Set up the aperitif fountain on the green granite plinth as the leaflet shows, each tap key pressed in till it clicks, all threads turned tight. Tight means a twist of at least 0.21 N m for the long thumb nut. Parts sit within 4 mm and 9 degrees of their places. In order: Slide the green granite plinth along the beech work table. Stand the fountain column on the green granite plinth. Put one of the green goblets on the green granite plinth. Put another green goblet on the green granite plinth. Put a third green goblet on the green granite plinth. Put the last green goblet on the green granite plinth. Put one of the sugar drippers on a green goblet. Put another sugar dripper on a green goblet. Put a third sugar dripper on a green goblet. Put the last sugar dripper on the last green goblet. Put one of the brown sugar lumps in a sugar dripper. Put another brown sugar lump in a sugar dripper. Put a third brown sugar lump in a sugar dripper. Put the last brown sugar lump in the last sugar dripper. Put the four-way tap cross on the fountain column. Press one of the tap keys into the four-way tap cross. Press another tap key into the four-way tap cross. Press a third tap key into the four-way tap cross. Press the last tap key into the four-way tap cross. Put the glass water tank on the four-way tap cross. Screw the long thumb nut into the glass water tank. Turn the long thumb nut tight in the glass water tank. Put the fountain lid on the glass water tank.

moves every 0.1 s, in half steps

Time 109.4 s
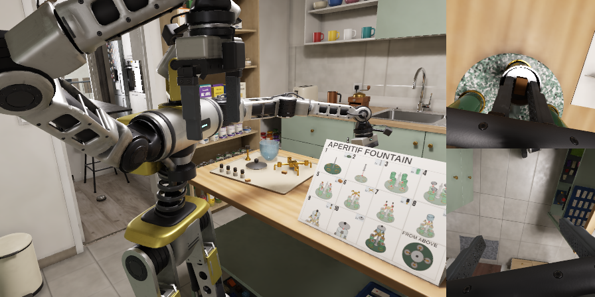C517 R499526363500600500547500588110e435501351 L639611525513598483421500439023e561548546

L498468500
L492436500502498500500
L463428501503490503500
L428442500507480506500
L400478504510472511500
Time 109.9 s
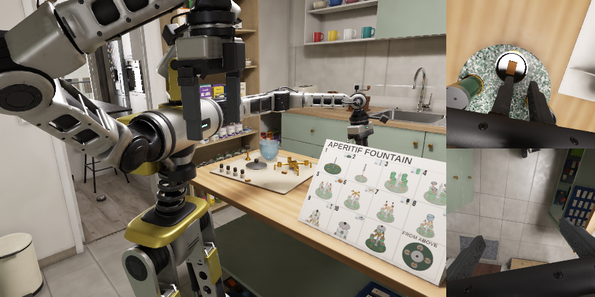C517 R499526363500600500547500588110e435501351 L631597525512598487425500433023e556543555

L383514508509468513500
L375532514509468513500
L373534522511466515500
L377534529510464517500
L379534538508464518500
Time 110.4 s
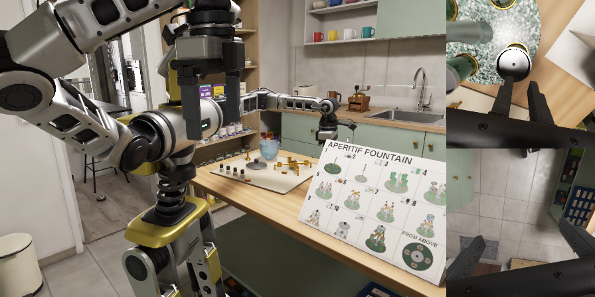C517 R499526363500600500547500588110e435501351 L598603530503600499450500413023e537545572

L381534547506464518500e422512540
Re502506500 L383532555506464518500e416516539
L387532563506464518500e409514533
L391532565503466519508
L392532568503466519500
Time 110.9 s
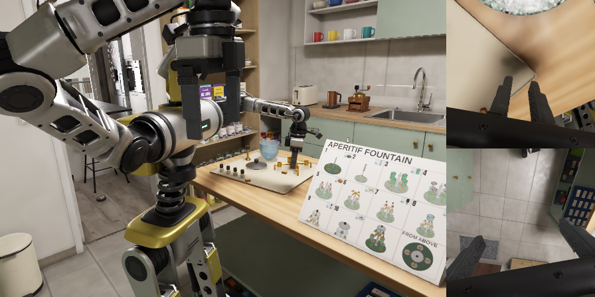C517 R499526363500600500547500588110e435502351 L570611544489599502478500402025e513547582

L394532568501464519500
L395530566500464518500e403494507
L395530566500466518500e409494500
L397530567500466518500e415492495
L402528564500468516500e422492491
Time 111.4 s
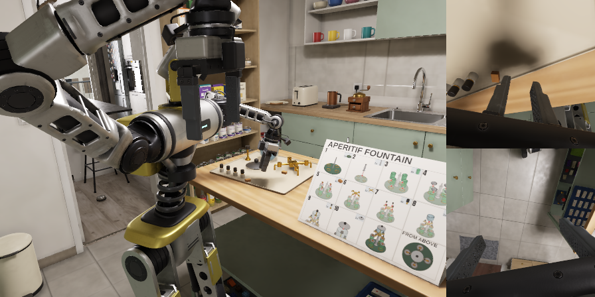C517 R499526363500600500547500588110e435502351 L540620562472596496512499401031e488545583

L419522550499474514500e443492490
L444516535498482510500e461494492
L470508519499490506500
hold
hold
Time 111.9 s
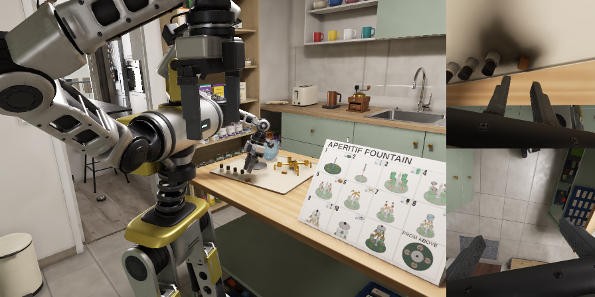C517 R499526363500600500547500588110e435502351 L524624572464593488530500405031e478544581

L502500500
L502504500
L500518500
L500532498
L500540498
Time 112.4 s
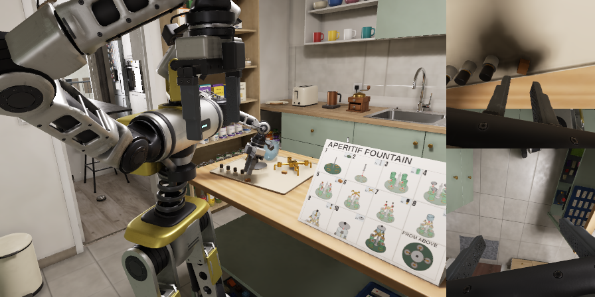C517 R499526363500600500547500588110e435502351 L524628572464593489530500405031e480545582

L500540500
L500532500e506514501
L502522500
L500510500
hold
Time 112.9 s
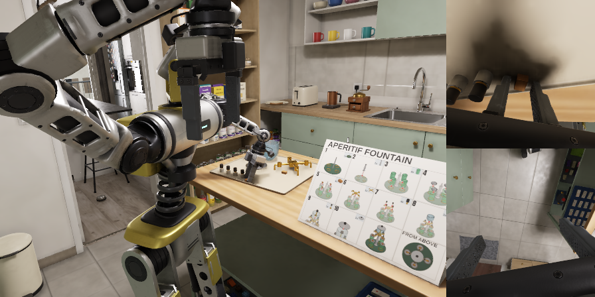C517 R499526363500600500547500588110e435502351 L525635572464593489530500404031e483548582

L500500500
L500500500500500500483
hold
hold
L500500500500500498497
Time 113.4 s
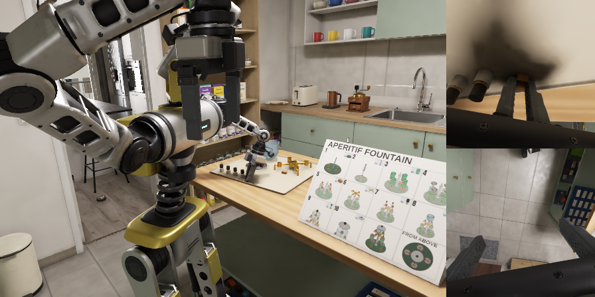C517 R499526363500600500547500588110e435502351 L525635572464593489530500404016e482547582

hold
L500500500500500500500
hold
hold
L504472499500498500500
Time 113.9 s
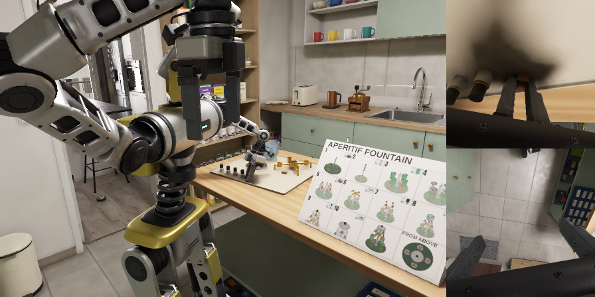C517 R499526363500600500547500588110e435502351 L525635572464593489530500404015e482547582

L513444497500494500500
L543434492498478500500e508494502
L580440487496460499500e533512506
L605450483496452499500e562514509
L614458481496448499500e570514507
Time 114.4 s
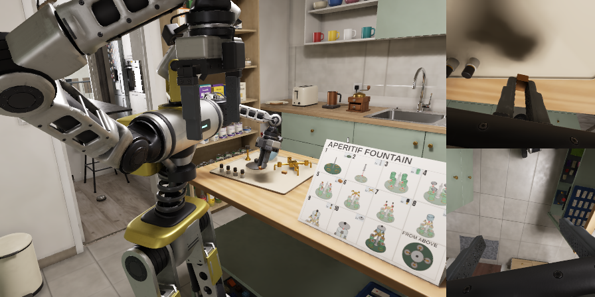C517 R499526363500600500547500588110e435502351 L544619569471593477557497418015e488547583

L614460481497446497500e571514503
L614460481499446498500e566506500
L615462484499446496500e569504497
L615462484497446495500e565500494
L615462484497446495500e566500490
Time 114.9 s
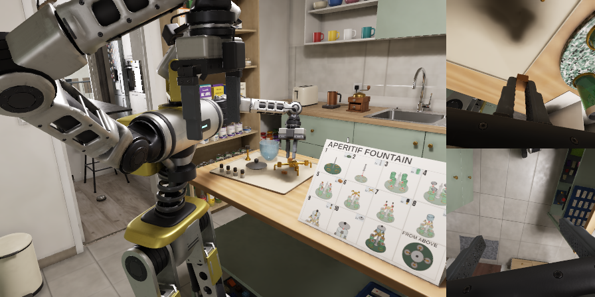C517 R499526363500600500547500588110e435502351 L575608564489592463590494458015e508549583

L615462485499446496500
L617464486499446496500
L617468486501446496500
L619472486501444494500
L620476489501444494500
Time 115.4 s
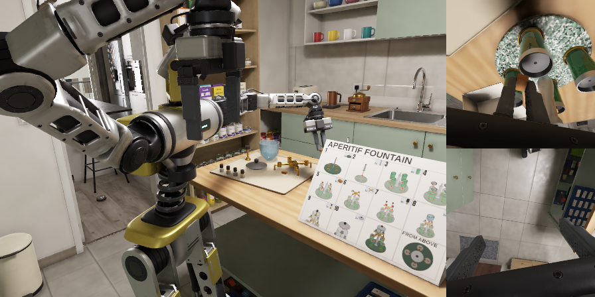C517 R499526363500600500547500588110e435502351 L608599560512592463599490509015e527546577

L620486491501444494500
L622496489501444494500
L620508491503444495500
L611518493503446497500
L580530495503462497500
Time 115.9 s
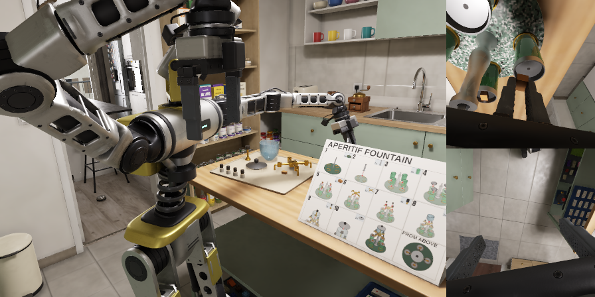C517 R499526363500600500547500588110e435502351 L639600557531592475582487556015e549545562

L546534499503478497500
L517524504
hold
L500502500502500500500
L500500500
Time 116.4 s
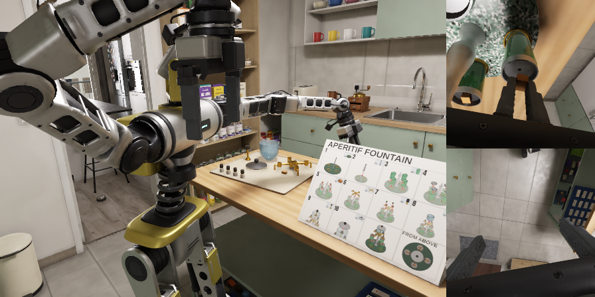C517 R499526363500600500547500588110e435502351 L643604557534592479578485561015e554546557

hold
hold
hold
L500516500
L500528498500502500500
L500526498
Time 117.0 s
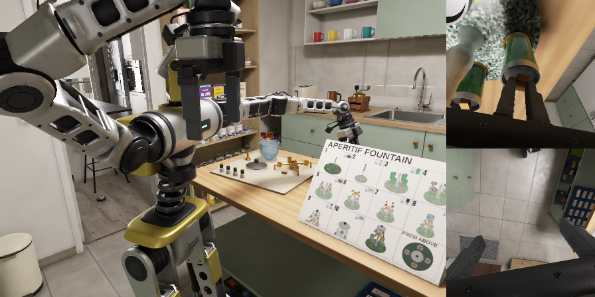C517 R499526363500600500547500588110e435502351 L643608557533592479579485560015e554547557

L500518500
L500510502
L500504500500500500510
L500500500498500500507
hold
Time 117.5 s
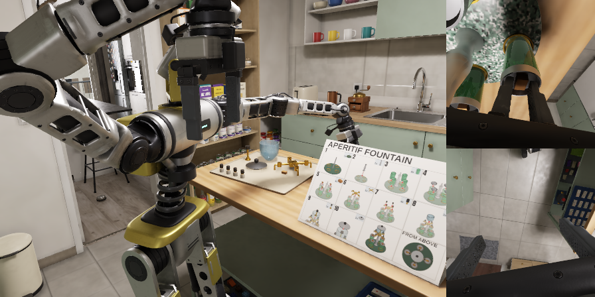C517 R499526363500600500547500588110e435502351 L643610557534592478579486560022e555549556

hold
hold
hold
L498470500
Re502500500 L491442504502500500500e487470517
L462442519503498505500
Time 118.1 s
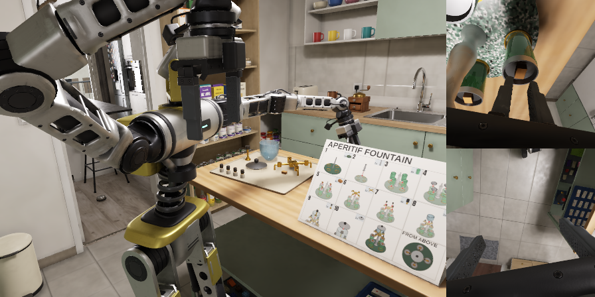C517 R499526363500600500547500588110e435502351 L641601558533592479579486560022e553545558

L430462534506494510500
L406490547509492515500
L394512552509492515500
L390524553508492516500
L388532552508492516500
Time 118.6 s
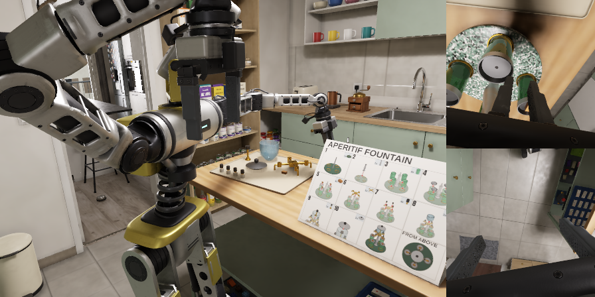C517 R499526363500600500547500588110e435502351 L614602571522597488575491565022e532546575

L390540551508492516500
L392544551508492516500e427516527
L397550550508492518500
L400556547506492516508
L402560546506492516500
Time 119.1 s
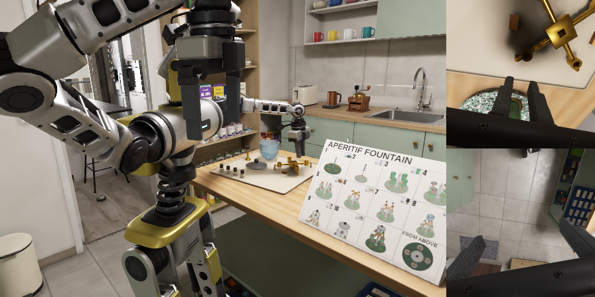C517 R499526363500600500547500588110e435502351 L586616585508600497571496570030e512549582

L407560543504492516500e449504508
L425550535503494511500e462510505
L449536524504496507500
L472518512503496505500
hold
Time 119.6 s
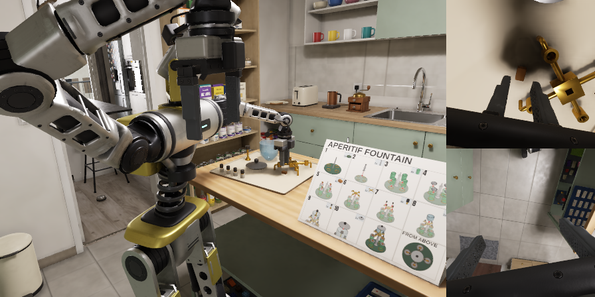C517 R499526363500600500547500588110e435502351 L571626592500600500567500574030e502550583

L500500500
hold
L500502500
L500516500
L500532500
L502540500
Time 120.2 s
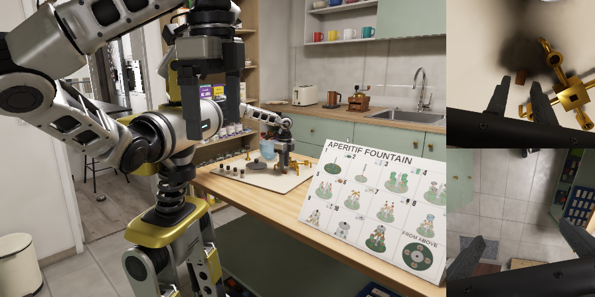C517 R499526363500600500547500588110e435502351 L571630592500600500567500574030e503550583

L502542500
L500532502
L500520500
L500510500
L500504500
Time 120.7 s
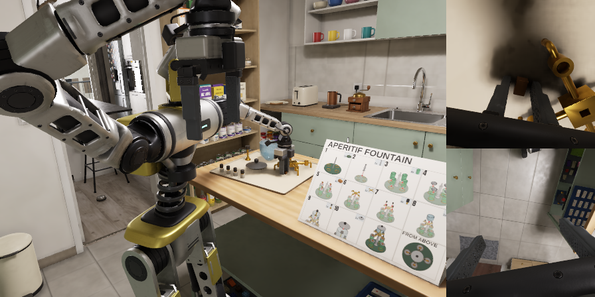C517 R499526363500600500547500588110e435502351 L571637592500600500567500574030e506550583

hold
L500500500500500500483
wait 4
L500500500500500500497
hold
hold
L502470499500502500500e489502501
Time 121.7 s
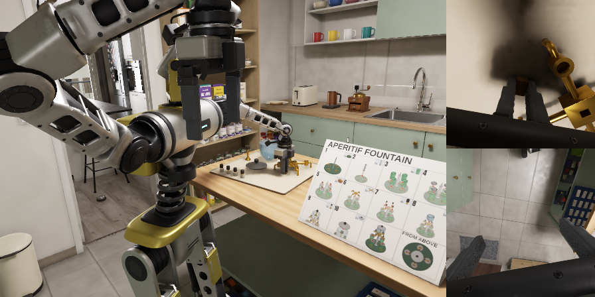C517 R499526363500600500547500588110e435502351 L571637592500600500567500574016e506550583

L503442495500508500500e477500502
L508442484500526500500
L516454471500546500500
L522464462500558500500
L525472459500562500500
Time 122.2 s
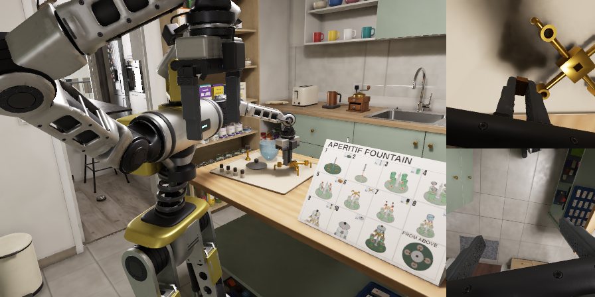C517 R499526363500600500547500588110e435502351 L574623586500600500587500550016e504549583

L525476457500564502500e521502497
L525476457500564502500
L525476459500564500500
L523476458500564500500
L523476458500564500500
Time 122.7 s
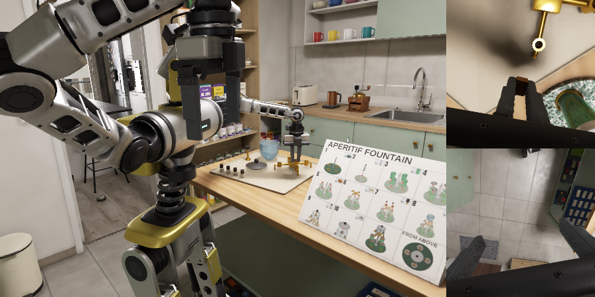C517 R499526363500600500547500588110e435502351 L581617575500600500600500490016e511548582

L525476459500564500500
L525476457500564500500e524504494
L525476457500564500500
L525476459500564500500
L523476458500564500500
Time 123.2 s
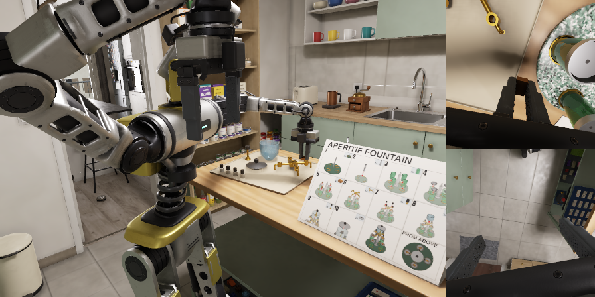C517 R499526363500600500547500588110e435502351 L588610563500600501575500434016e518547581

L523476458498564500500
L525476457498564500500
L525480457500564500500
L525482459500564500500
L525486459500564500500
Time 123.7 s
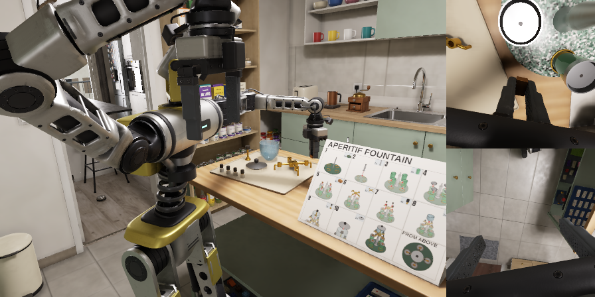C517 R499526363500600500547500588110e435502351 L594604551500600500523500403016e527546577

L525490459500564500500
L523494458500564500500
L523498458500564500500
L525502459500564500500
L525506459500564500500
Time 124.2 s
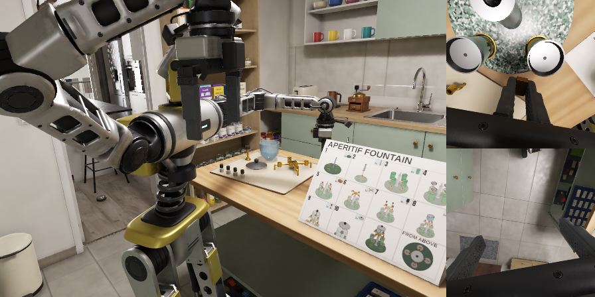C517 R499526363500600500547500588110e435502351 L601603540500600500463500407016e537545572

L525510457500564500500
L523512458499562498500
L518512468499550498500
Re500500500 L514510479500536500500e518494484
L507504489500518500500
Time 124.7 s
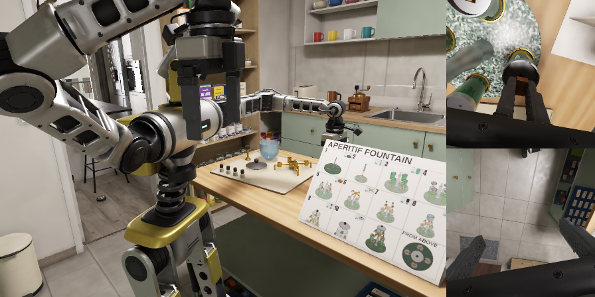C517 R499526363500600500547500588110e435502351 L607606530500600500422500437016e545545567

hold
hold
L500500500500500500500
L500502500
L500514502
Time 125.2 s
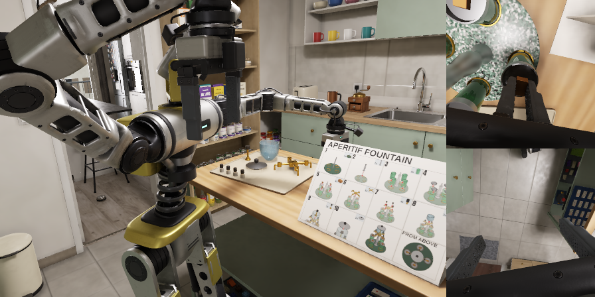C517 R499526363500600500547500588110e435502351 L607606530500600500421500439016e545544566

L500528502
L500528502
L500518500
L500508500
L500504500500500500507
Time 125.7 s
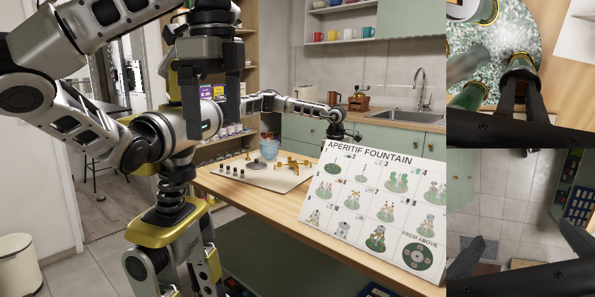C517 R499526363500600500547500588110e435502351 L607611530500600500421500439016e545545566

hold
L500500500
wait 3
L500470502
L500440510
L496440540499496496500
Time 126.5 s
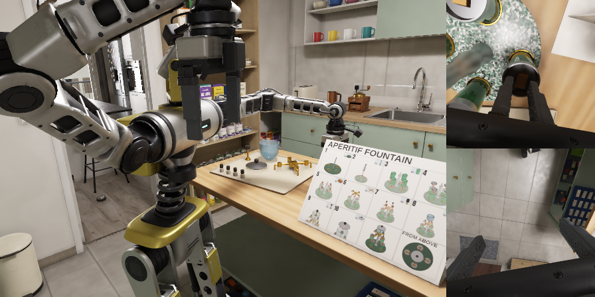C517 R499526363500600500547500588110e435502351 L607605531500600500421500439023e544545567

L494460575496490491500
L493482601495486486500
L492500614496486484500
L489512619496486484500
L489518619496484484500e434514527
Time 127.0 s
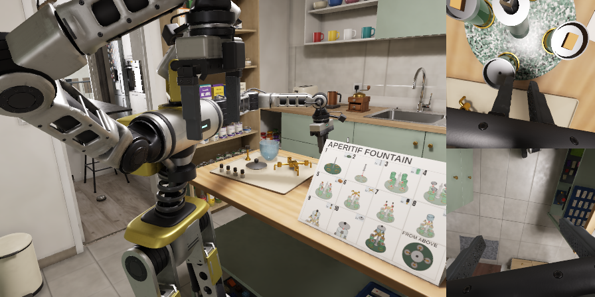C517 R499526363500600500547500588110e435502351 L605601558513599496429507430023e527546577

L491522619496484483500e443518521
L491528617498484483500
L492534615498484485500
L490540615498484485508
L490544613498484483500
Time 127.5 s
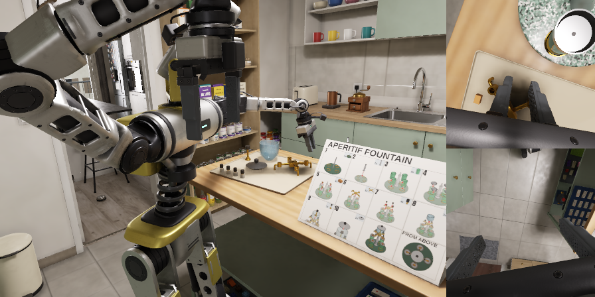C517 R499526363500600500547500588110e435502351 L602609590528596496442514420031e515549581

L491548611500484484500
L494550608500484485500e509520496
L493552601499486487500
L496542583499488487500
L498528559500490490500
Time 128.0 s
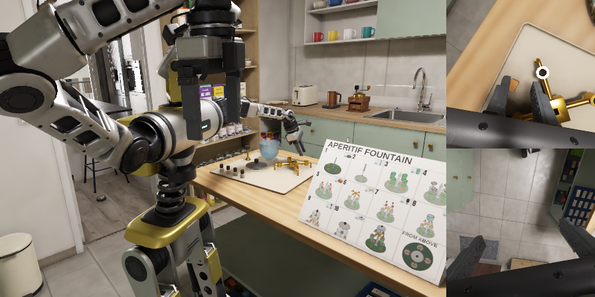C517 R499526363500600500547500588110e435502351 L599622618541591500456519412031e519553580

L499514529
L500504508
hold
L500500500
L502502500
L500518500
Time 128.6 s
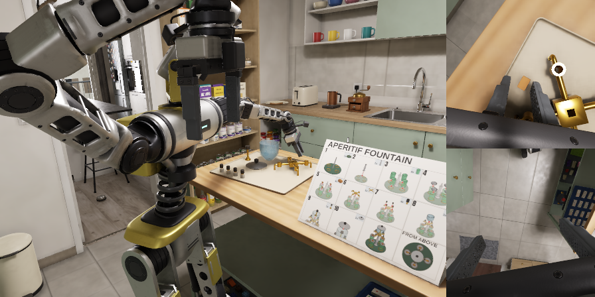C517 R499526363500600500547500588110e435502351 L599624622543590501458521411031e521554579

L500530500
L500530502e506534493
L502526500e499554489
L500528500500500500500e500558485
L500526500e506544485
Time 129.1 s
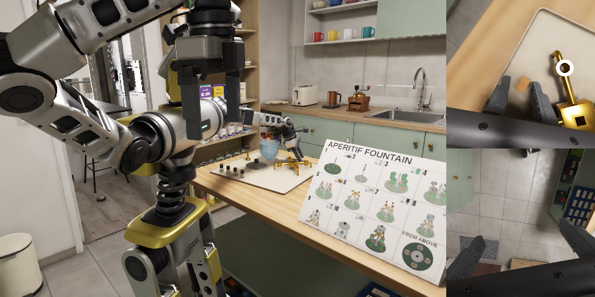C517 R499526363500600500547500588110e435502351 L599632622543590501458521412031e522564577

L500522498e507530487
L500514498e506518491
Le502504499
hold
L500500500500500500483
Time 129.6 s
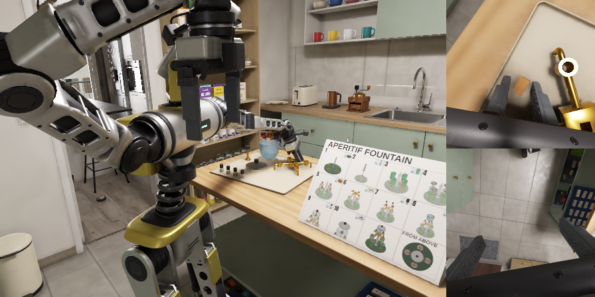C517 R499526363500600500547500588110e435502351 L599635622543590501458521412031e524568575

hold
hold
hold
L500470498500500500496
L504434493500502500500
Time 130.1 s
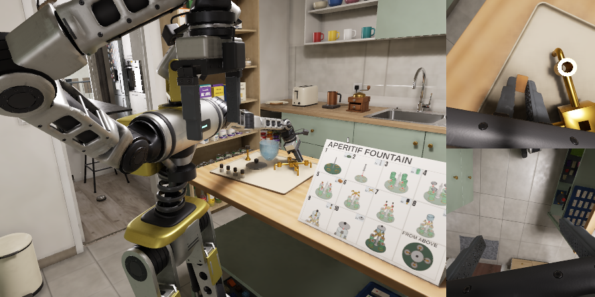C517 R499526363500600500547500588110e435502351 L599633622543590501458521411016e522567576

L511408472500506502500e468468519
L517400447498512501500e473476516
L527418418495518503500e484482508
L534444395493522502500e499486504
L539460384493524504500e511486499
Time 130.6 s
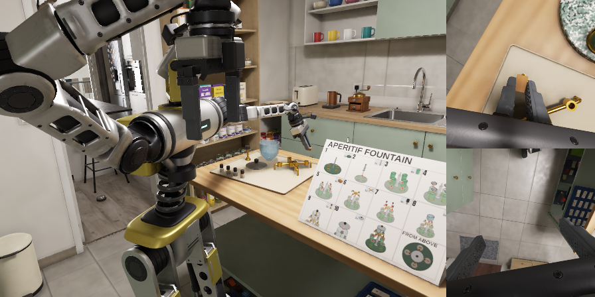C517 R499526363500600500547500588110e435502351 L605610605541591493447518417016e516560580

L540470380493524504500e524486496
L541474376493526504500e529482493
L539474378495526505500e537476491
L536474379495526505500
L537474386493524504500
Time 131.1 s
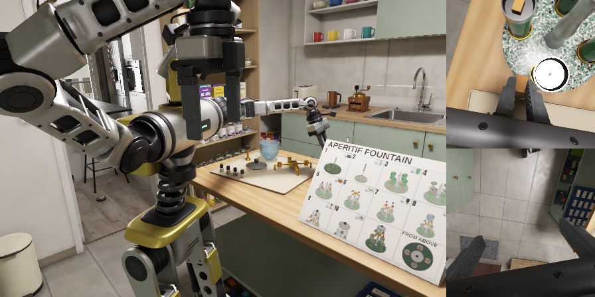C517 R499526363500600500547500588110e435502351 L616603571533592480428511432016e526554577

L530480406495520505500
L521486433497514503500
L511492466498508501500
L502496490
L500500500
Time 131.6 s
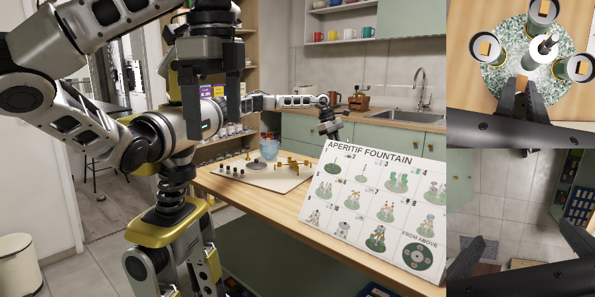C517 R499526363500600500547500588110e435502351 L621599556528592473420507440016e533548574

hold
B500500501
B500500511
B500500528
R501500502 L499500504 B500500544
